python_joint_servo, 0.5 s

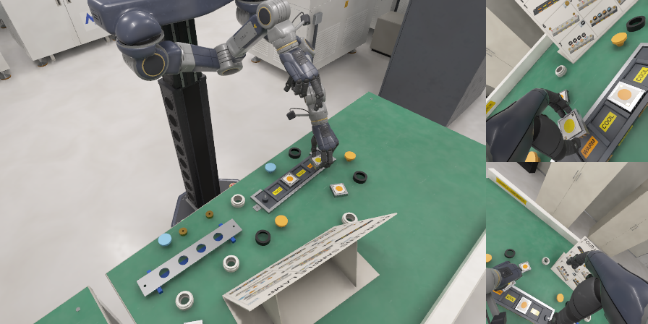R joints -85 72 46 96 -73 -97 3, 420 83 377, 0 0 -100, 100 0 0, 96, tips 15 -12 123, 23 106 124, 6 106 125, -10 41 66, -21 39 59. L joints 75 47 -108 104 32 -51 22, 453 186 68, 0 -1 -100, -94 34 0, 45, tips 16 -17 124, 23 -77 125, 6 -77 125, -10 -43 56, -22 -42 51. Torso joints 659. Base. Camera 891 -544 906, -53 45 -72, 67 75 -3
right.servo_j([-1.476, 1.256, 0.798, 1.676, -1.274, -1.692, 0.047])
right.gripper.move(0.096)
right.move_thumb(0.015, -0.012, 0.123)
right.move_index(0.023, 0.106, 0.124)
right.move_middle(0.006, 0.106, 0.125)
right.move_ring(-0.010, 0.041, 0.066)
right.move_little(-0.021, 0.039, 0.059)
left.servo_j([1.308, 0.828, -1.887, 1.811, 0.552, -0.898, 0.389])
left.gripper.move(0.045)
left.move_thumb(0.016, -0.017, 0.124)
left.move_index(0.023, -0.077, 0.125)
left.move_middle(0.006, -0.077, 0.125)
left.move_ring(-0.010, -0.043, 0.056)
left.move_little(-0.022, -0.042, 0.051)
torso.move(0.659)
base.move(0.000, 0.000, 0.000)

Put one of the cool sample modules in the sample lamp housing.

right.servo_j([-1.476, 1.255, 0.798, 1.674, -1.274, -1.691, 0.049])
right.move_middle(0.005, 0.106, 0.125)
right.move_little(-0.020, 0.038, 0.060)
left.servo_j([1.366, 0.487, -2.036, 1.866, -0.026, -1.155, 0.818])
left.gripper.move(0.030)
left.move_thumb(0.017, -0.039, 0.120)
left.move_index(0.022, -0.065, 0.123)
left.move_middle(0.005, -0.065, 0.122)
left.move_ring(-0.011, -0.043, 0.056)
